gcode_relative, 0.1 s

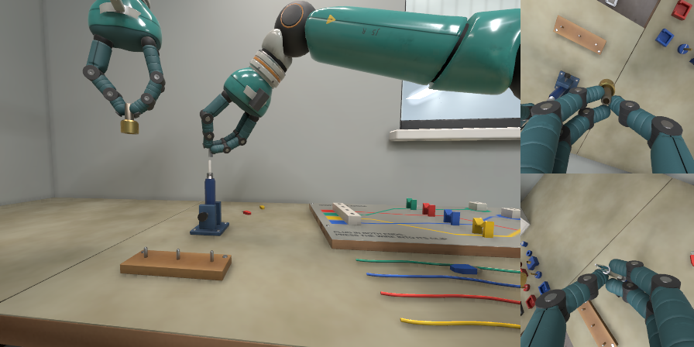R 553 147 157, 16 66 -73, 74 -57 -36, 0, tips 0 -7 145, 12 10 147, -12 5 145. L 459 239 205, -1 1 -100, -40 92 1, 0, tips 0 10 145, 12 -11 146, -12 -3 145. Base. Camera 188 11 121, 99 12 -6, 12 -99 0

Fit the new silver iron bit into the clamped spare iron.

T1 G91 G1 X-0.8 Y0.7 Z-0.2 A-0.6 B-1.1 C0.0 S0.1
